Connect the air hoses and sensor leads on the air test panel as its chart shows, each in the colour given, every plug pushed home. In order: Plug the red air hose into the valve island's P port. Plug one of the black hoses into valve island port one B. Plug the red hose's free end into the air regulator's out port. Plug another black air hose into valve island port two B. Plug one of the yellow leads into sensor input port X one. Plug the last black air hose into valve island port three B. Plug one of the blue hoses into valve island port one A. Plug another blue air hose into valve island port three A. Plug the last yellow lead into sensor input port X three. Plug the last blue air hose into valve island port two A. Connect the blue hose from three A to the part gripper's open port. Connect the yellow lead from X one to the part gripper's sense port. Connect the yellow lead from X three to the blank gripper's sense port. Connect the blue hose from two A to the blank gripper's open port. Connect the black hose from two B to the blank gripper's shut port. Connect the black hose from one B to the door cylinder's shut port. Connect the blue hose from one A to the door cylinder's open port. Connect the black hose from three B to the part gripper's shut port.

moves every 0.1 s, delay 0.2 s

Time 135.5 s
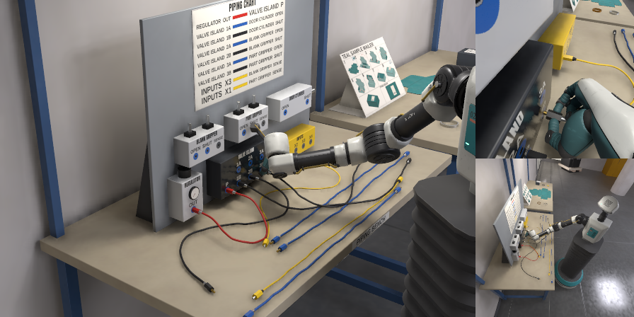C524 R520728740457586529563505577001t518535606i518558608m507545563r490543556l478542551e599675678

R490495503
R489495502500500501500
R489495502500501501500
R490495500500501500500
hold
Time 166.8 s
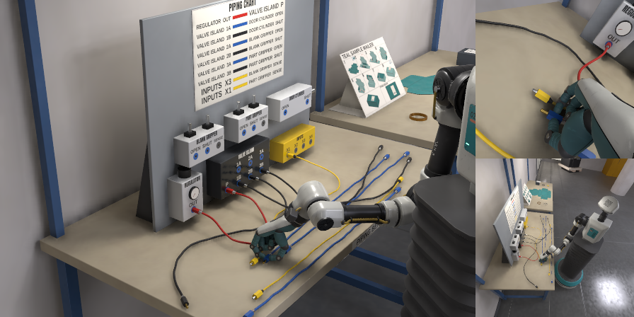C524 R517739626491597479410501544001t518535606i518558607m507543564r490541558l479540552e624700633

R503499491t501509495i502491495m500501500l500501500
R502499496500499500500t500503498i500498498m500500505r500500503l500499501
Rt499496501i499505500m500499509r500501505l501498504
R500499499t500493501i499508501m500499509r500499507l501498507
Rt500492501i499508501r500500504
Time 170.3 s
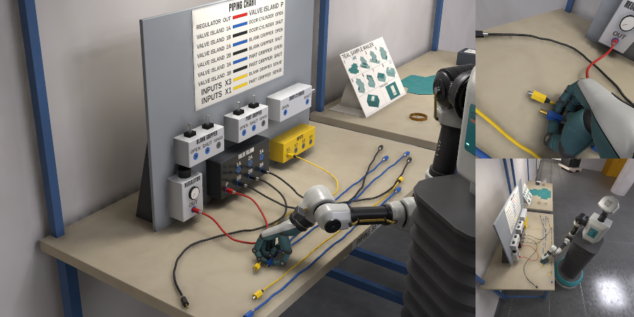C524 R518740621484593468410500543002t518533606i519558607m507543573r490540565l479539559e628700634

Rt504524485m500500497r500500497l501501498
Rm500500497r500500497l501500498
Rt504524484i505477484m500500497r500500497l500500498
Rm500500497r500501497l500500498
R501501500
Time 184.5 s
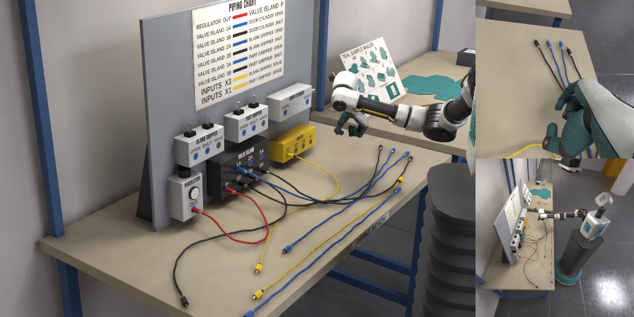C524 R588703761467593514589526537012t517528606i517566608m507543574r490540566l479539560e649670705

R505501494501493495500
R506502493501491494500
R508504491501487492500
R510506490501484490500
R511507488501482488500
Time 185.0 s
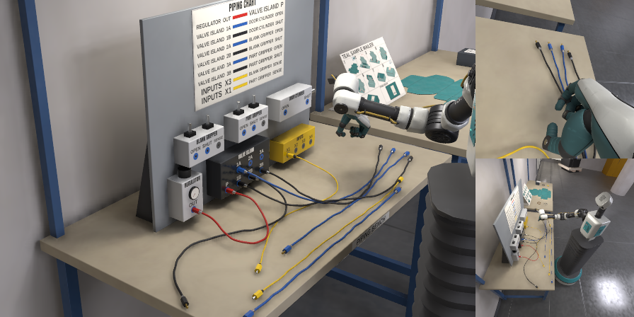C524 R590704759471595513587521544012t517528606i517566608m507543574r490540566l479539560e651671705

R512507488501482488500
R511506488501482489500
R511506488501482489500
R511506488501482489500
R511507488501482488500
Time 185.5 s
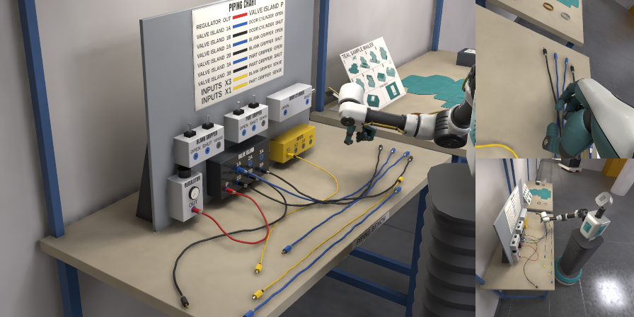C524 R595708755485599508574506567012t517528606i517566608m507543574r490540566l479539560e657674702

R511507489502483488500
R511507488501482488500
R511507488501482488500
R511507488501482489500
R511507488501482489500
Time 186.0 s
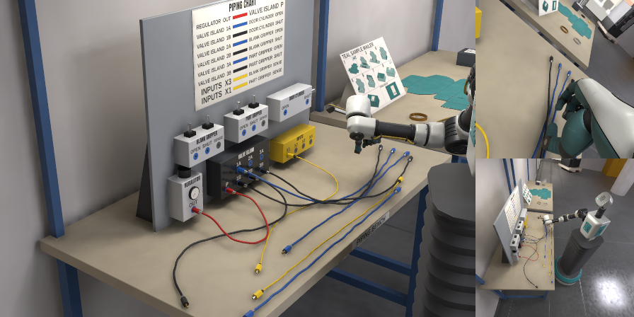C524 R601712749502600508551492586012t517528606i517566608m507543574r490540566l479539560e664677698

R511507488501482489500
R511507488501482488500
R510507488502482488500
R510507488502482488500
R510507488501482489500
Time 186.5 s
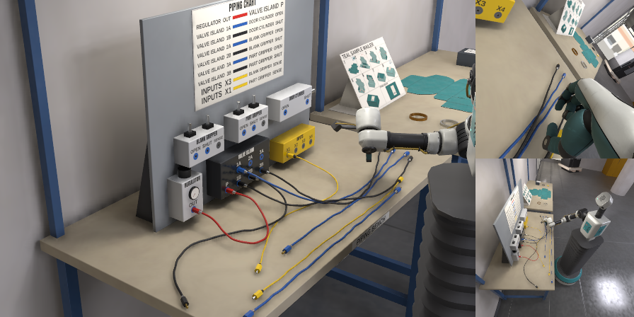C524 R607716744518598512521484596012t517528606i517566608m507543574r490540566l479539560e672679695

R511507488501482489500
R511507488501482489500
R511508488501482488500
R510507488501482488500
R510507488501482488500
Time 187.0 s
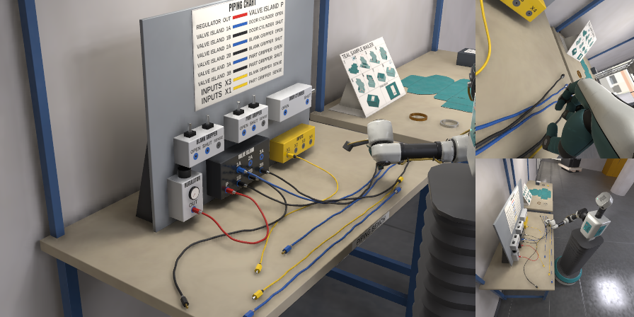C524 R613719740531592522488481597012t517528606i517566608m507543574r490540566l479539560e681681690

R510507487501482489500
R510508488501482489500
R510508488501482489500
R510507488501482488500
R510507487501482489500
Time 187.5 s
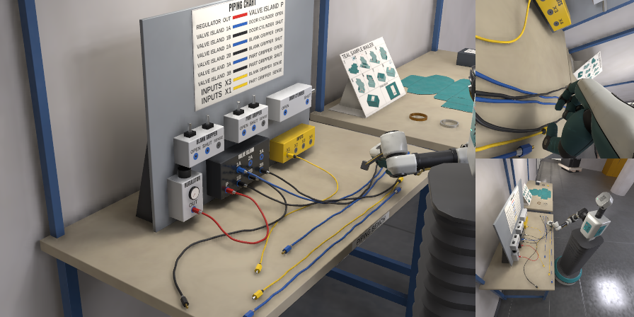C524 R619723735540585535457484589012t517528606i517566608m507543574r490540566l479539560e690680685

R510507488501482489500
R510507488501483489500
R508506490501485490500
R507505491501487492500
R504504494500491494500
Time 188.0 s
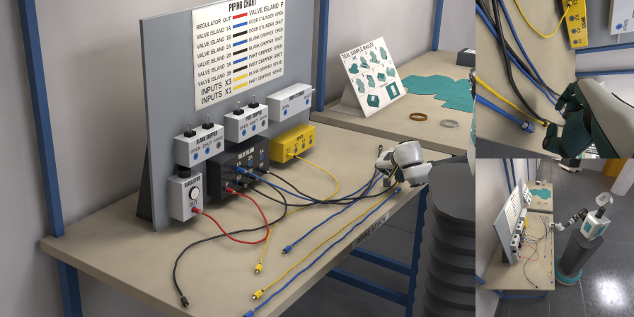C524 R624727730543576548430493572012t517528606i517566608m507543574r490540566l479539560e699677681

R503502495500494496500
R501501497500497498500
hold
hold
hold
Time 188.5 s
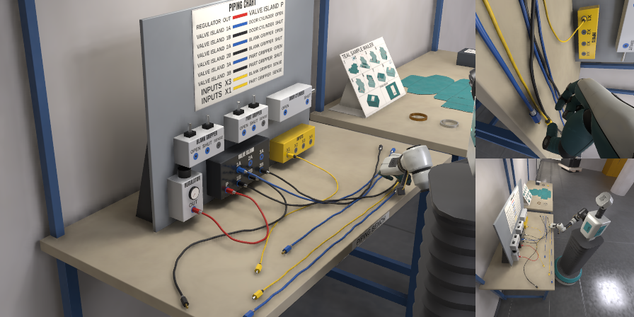C524 R627729727542572555421500561012t517528606i517566608m507543574r490540566l479539560e703675679

hold
R500502501498500501500t500502500
R501506503496500503500t500503499i500497499m500500499l500500499
R502512505493500505500t500502500i500497500m499500500l500501500
R503515505492501506500t500501499i500498499m500500499
R502516504493501505500t500499500i500500501m500500501l500500501
R501514502496500503500t500501499i500498499m500501500l500500499
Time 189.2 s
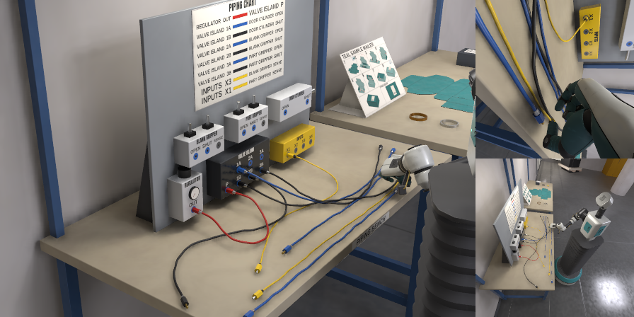C524 R627731728539576552420500560009t517530606i518564607m506543574r490540566l479539559e704672682

R499510500t500499501i500500501l500499500
R499506499t500502500i500497499m500500499l500500499
R498502499t500500501i500501500m500500501l501500500
Rm500500501
hold
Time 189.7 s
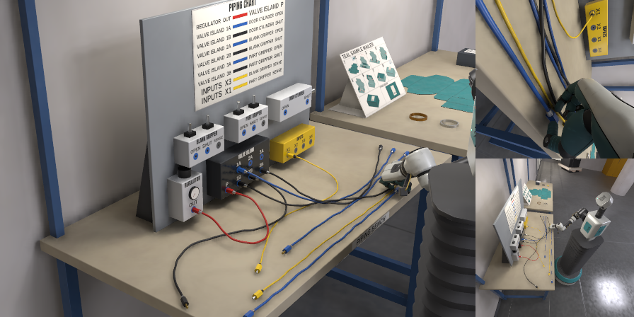C524 R628738730536581547421500561008t517530606i518563608m506544574r490540566l478539559e705670684

Rt500505500i500496501
hold
Ri500495500
Ri501494500
R500500499t500498500i500498499
